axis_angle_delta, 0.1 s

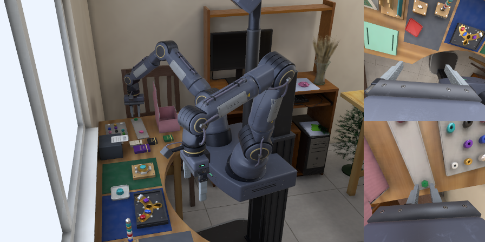R 318 -661 40, 0 0 -100, 96 -30 0, 27. L 376 372 287, 0 0 -100, 0 -100 0, 110. Base. Camera 705 1190 972, -30 -83 -47, -93 36 -3

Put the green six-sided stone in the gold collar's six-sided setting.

right position: 0.2 0.0 -1.2
left position: 0.0 0.0 0.0; rotation: -0.89 -0.45 0.00 0.1
base: 0.0 0.0 0.0
